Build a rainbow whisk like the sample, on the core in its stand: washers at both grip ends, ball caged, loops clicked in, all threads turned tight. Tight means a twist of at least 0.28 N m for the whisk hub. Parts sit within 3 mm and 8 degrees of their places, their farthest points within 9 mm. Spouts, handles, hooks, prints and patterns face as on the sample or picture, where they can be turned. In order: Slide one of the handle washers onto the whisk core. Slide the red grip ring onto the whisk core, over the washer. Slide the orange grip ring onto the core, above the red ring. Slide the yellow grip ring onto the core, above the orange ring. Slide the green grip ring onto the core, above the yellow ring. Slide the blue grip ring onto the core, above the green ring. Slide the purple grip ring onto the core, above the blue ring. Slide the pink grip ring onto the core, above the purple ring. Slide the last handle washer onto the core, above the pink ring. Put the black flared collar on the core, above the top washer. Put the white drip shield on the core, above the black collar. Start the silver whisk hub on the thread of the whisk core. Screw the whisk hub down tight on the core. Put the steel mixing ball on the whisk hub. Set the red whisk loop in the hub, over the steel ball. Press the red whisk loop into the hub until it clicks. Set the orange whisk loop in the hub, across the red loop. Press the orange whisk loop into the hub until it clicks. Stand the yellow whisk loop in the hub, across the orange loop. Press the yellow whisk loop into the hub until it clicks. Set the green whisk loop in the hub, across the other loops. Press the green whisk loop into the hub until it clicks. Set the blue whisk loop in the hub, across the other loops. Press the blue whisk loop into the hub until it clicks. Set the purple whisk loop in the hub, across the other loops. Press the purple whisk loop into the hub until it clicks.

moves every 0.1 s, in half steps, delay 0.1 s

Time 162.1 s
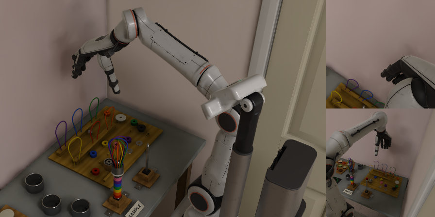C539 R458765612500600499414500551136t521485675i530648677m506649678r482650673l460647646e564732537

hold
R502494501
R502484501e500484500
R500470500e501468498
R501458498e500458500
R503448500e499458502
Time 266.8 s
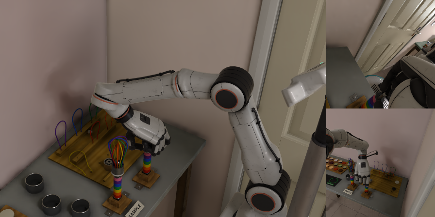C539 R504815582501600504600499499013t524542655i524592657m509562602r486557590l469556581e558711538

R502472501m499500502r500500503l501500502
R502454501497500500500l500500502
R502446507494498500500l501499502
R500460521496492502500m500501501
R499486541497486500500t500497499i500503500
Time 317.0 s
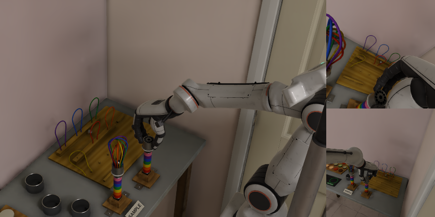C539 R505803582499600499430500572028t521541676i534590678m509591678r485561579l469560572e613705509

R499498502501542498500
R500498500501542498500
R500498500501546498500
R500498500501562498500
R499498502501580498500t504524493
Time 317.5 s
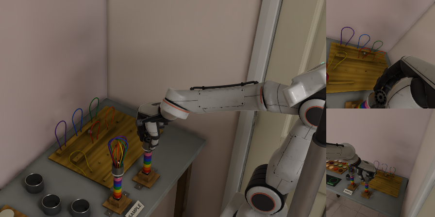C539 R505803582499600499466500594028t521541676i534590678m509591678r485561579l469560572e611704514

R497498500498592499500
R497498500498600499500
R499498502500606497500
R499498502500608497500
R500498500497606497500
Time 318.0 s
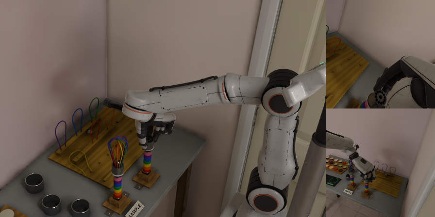C539 R504803582499600501553500585028t522541676i534590678m509591678r485561579l469559572e588702524

R500500500497606497500
R502500501498606499500
R502500501497606500500
R503500500497604500500
R503500500497606500500
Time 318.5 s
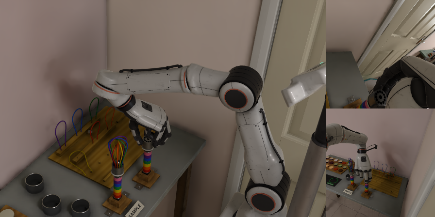C539 R504803583500600501600500502028t522541676i534590678m509591678r485561579l469559572e563708535

R503500500496608502500
R503500503496606502500t503522494m499489496
R503498500496578502500t501510498i499495499m500495499
R503498500497542503500t500499500i500501500m501500500
R501498498499516502500t500499500i500501500m500501500
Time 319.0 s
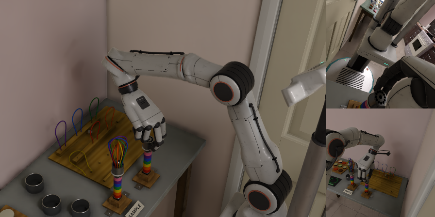C539 R504803583501600500567500426029t521540676i534591678m509591678r485561579l469559572e559713546

Rt500499500i500502500m500502500
Rt501499500i500502500m500502500
Rt501497500i500504500m500504500
Rt500495500i500505500m500505500r500498506l501498505
Rt500497500r500498505l500498504
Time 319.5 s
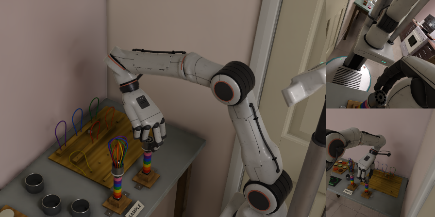C539 R504803583501600500564499423037t522537676i534595678m509595678r485561579l469559572e560713547

R503498500500498503500t500499500r500497510l501497508
R503498500500468503500r500500506l500499505
R503498500500426500500r500500505l500500504
R500498497501400498500r500500503l501500502
R500498497501392498500r500500503l501500502
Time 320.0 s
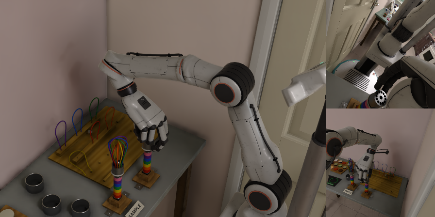C539 R504803583499600499587500451042t521535676i534598678m509598678r486559590l469557581e559712545

R503498497501394498500r500500502l501500502
R504498498501394498500r500499502l501500502
R501496498503392500500
R501496498503394500500l501499501
R501496498503394500500
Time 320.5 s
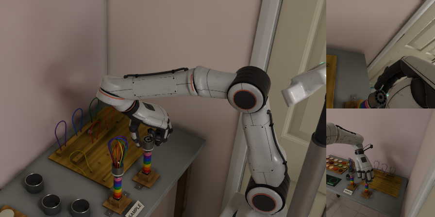C539 R504803582499600499588501547042t521535676i534598678m509598678r486557594l470556584e568706532

R503496500503394500500
R503496500502396501500
R504498498502396501500
R504498498502398501500
R503498497502400501500
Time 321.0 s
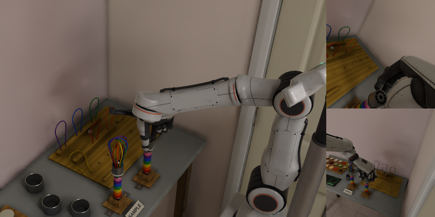C539 R504804582501600499510501600042t521535676i534598678m509598678r486557594l470555584e595702522

R501496498502414504500
R503496500502436504500
R503496503500450503500
R502498501500454503500
R502498501500456503500
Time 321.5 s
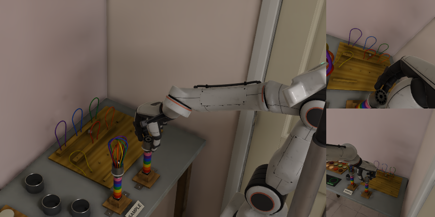C539 R504803582501600499446501584042t521535676i534598678m509598678r486557594l470555584e612704513

R502498501500458503500
R503498503502462501500
R503500503502464501500
R502500501499464502500
R502498501499464502500
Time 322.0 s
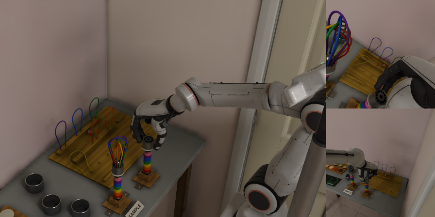C539 R505803582500600500419500559042t521535676i534598678m509598678r486557594l470555584e613705509

R500498503499464502500
R502500501499462502500
R502500501499460502500
R502500501499460502500
R500498503498460499500
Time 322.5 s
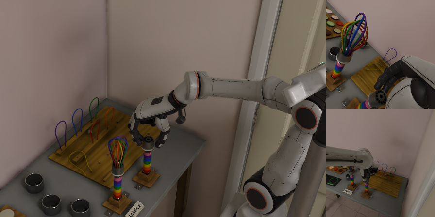C539 R505803582500600500403500526042t521535676i534598678m509598678r486557594l470555584e607703509

R500498503498456499500
R500500500499446502500
R502502501499436502500
R502502501498428499500
R502502501497418497500
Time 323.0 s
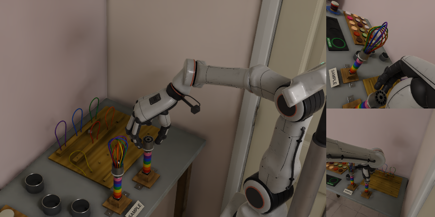C539 R505803582499600501403499475042t521535676i534598678m509598678r486557594l470555584e597702518

R502500501498410499500
R500500503498402499500
R500502500498400496500t500501500i500498500m500497499
R500502500498426496500t500505500i500494500m500494499
R500502500498464496500
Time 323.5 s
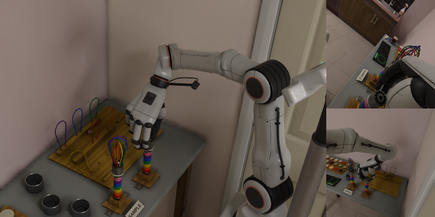C539 R504803582498600501456500410040t522535676i534597678m509597678r486557594l470555584e581705539

R503500500498486496500t500504500i500494500m500495500
Rt500499500i500494500m500496500
Ri500497500m500501500
Rt500508498i499497499m500498499r500500499l500500499
Rt501520495i498494497m499494497r500500496l500500497
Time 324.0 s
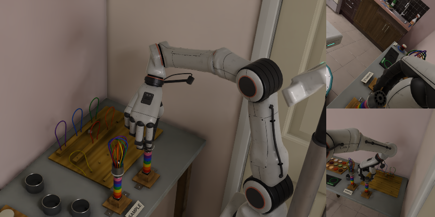C539 R504803582500600500465500406033t521537677i534590679m509592678r486557594l470555584e576706543

Rt502522495i498492497m499492497l501501496
R503498500t502516496r500500496l501501496
Rr500500496l501501496
R503498500500528500500t502516496r500501496
R501498498500570500500i499491498r500501496l501501497
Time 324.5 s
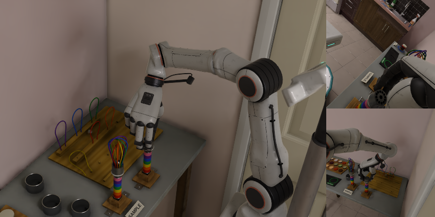C539 R504803583500600500463500407029t521541676i534591678m508591677r486557588l470557578e576706543

R504498498500596500500t502518495i499490497m500491497r500501496l500501497
R504498498502602501500t502521495i498489497m500490497r500501496l500501497
R504498498502596504500t503523493i498488496m500489496r500501496l500501497
R504498498502588504500l500501497
R501498498503580503500r499502498l500501498
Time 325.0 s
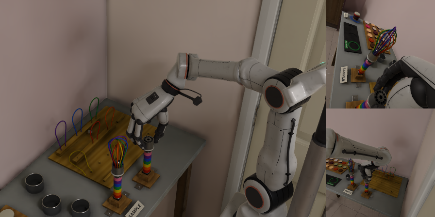C539 R504803582501600498406500467028t521541676i534590678m509591677r486558582l469558574e591702526

R501498498503566503500
R501498498503554503500
R501498498503548500500r500502499
R501498498503546500500
R501498498503544500500
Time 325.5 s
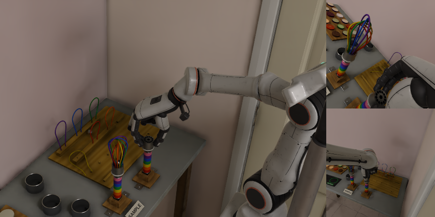C539 R505803582500600498403501522028t521541676i534590678m509591677r486561580l469559572e604703512

R501498498502540501500
R500498500502538501500
R500498500503536500500
R500498500503536500500
R501498498500534500500
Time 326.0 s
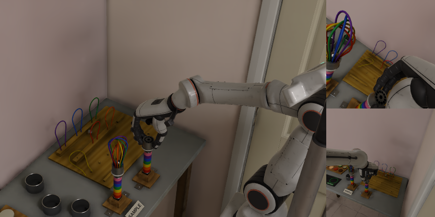C539 R505804582499600499417500556028t521541676i534590678m509591677r486561580l469559572e611704508

R501498498500536500500
R500498500501538498500
R500498500501540498500
R499498502501542498500
R499498502501540498500
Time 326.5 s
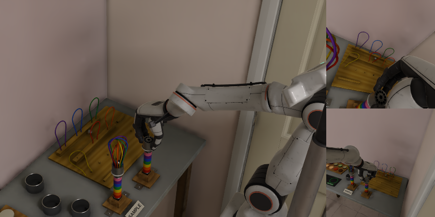C539 R505804582499600499442500581028t521541676i534590678m509591677r486561580l469559572e614704511

R500498500500544500500
R500498500500562500500
R500498500500578497500
R497498500500590497500
R497498500498600499500
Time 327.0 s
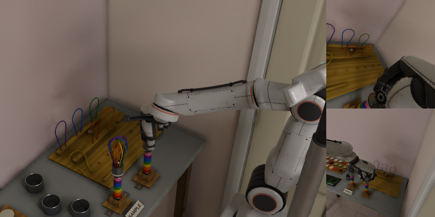C539 R505804582499600499496501600028t521541676i534590678m509591677r486561580l469559572e606703518

R499498502498604499500
R500498500498606496500
R500498500498606496500
R500500500497604497500
R502500501497606500500
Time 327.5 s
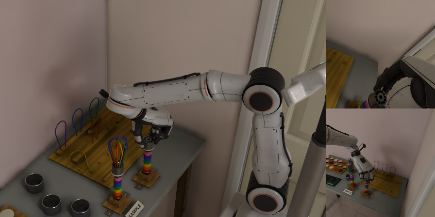C539 R504803582499600501581500559028t521541676i534590678m509591677r486561580l469559572e577704527

R502500501497608500500
R502500501496606499500
R502500501496606499500
R503500500496606502500
R503500500497606503500t504521494
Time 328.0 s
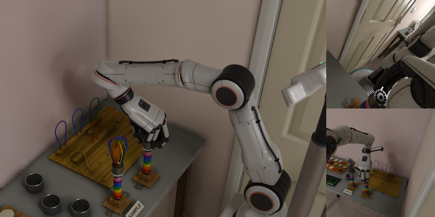C539 R504803583501600501593500464028t521541676i534590678m509591677r486561580l469559572e559711540

R503498500497584503500t502510497i499495498m500495498
R503498500497546503500t499500500i500501500m500500501
R501498498497516503500t499499500m500501500
R501498498499504502500t500499500i500502500m500502500
Rt500499500i500502500m500502499
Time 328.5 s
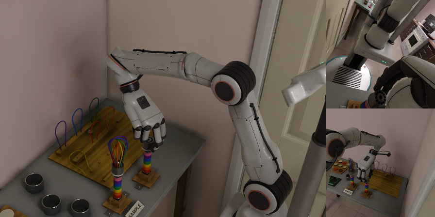C539 R504803583500600500564500423032t521539676i534592678m509592678r486561580l469559572e560713547

Rt500498500i500503500m500503500
Rt500497500i500503500m500503500
hold
R503498500500468500500i500502500m500502500r500497504l501498504
R503498500500426500500r500496505l500498504
R501498498500400500500i500502500r500497509l501498508
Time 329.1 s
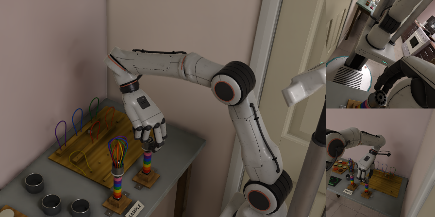C539 R504803583500600500571500429039t521536676i534596678m509596677r486560581l469559573e560713546

R501498498501394498500r500499507l501498506
R503498497501392498500r500500506l500500505
R503498497501394498500l500500502
R501496498503394500500r500500503l500500503
R501496498503394500500r500500503
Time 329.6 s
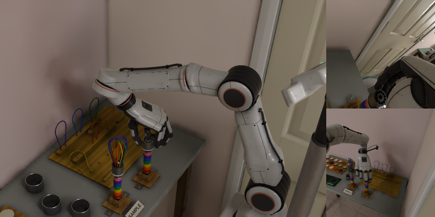C539 R504804582499600499598501518041t521536676i534598678m509597677r486557591l469556582e564708535

R503496500503392500500
R504498498502394501500l501500501
R504498498502394501500
R504496498502394501500
R501496498502396501500
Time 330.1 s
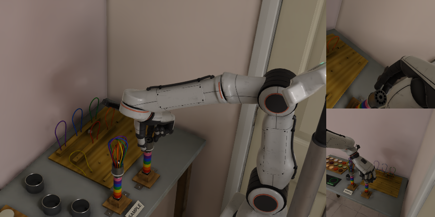C539 R504804582500600499539501592041t521536676i534598678m509597677r486557594l470556585e589702524

R504498498502400501500
R504498498502414504500
R503496500502436504500
R502496501500452503500
R502498501500456503500
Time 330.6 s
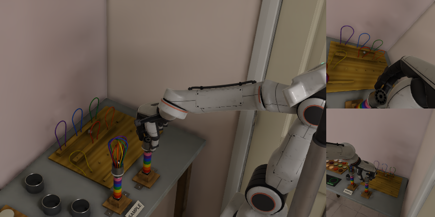C539 R505804582501600499457501590041t521536676i534598678m509597677r486557594l470556585e611704514

R503500500500456503500
R503498503500460503500
R503498503500464503500
R502500501499464502500
R502500501500464500500
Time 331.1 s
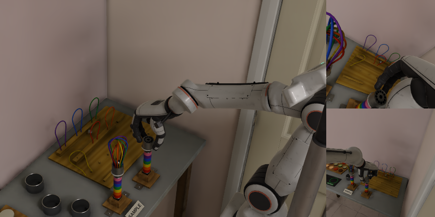C539 R505804582500600500426500567041t521536676i534598678m509597677r486557594l470556585e613705509

R500498503500464500500
R502500501499466502500
R502500501499462502500
R502498501499460502500
R502498501499460502500
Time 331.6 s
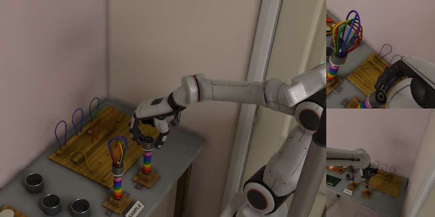C539 R505804582500600500407500538041t521536676i534598678m509597677r486557594l470556585e609704509

R502500501499458502500
R499500502497456500500
R500500500497448500500
R502500501498438499500
R502500501498430499500
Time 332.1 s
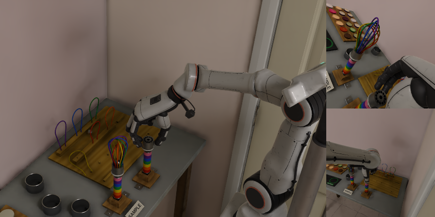C539 R504803582500600500400500496041t521536676i534598678m509597677r486557594l470556585e600702516

R502502501498420499500
R502502501498410499500
R502502501497402497500
R500502503497398497500t501500500
R499502502497422497500t501504500i499496500m500496500
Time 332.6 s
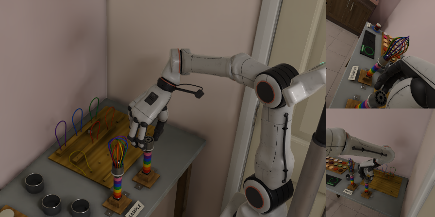C539 R505803582499600501432500426041t521536676i534598678m509597677r486557594l470556585e585703534

R500500500498460496500
R504500498498486496500i500496500m500496500
Rt500503500i500496500m500496500
Rt500503500i500496500m500496500
Rt500498500i500496500m500501500
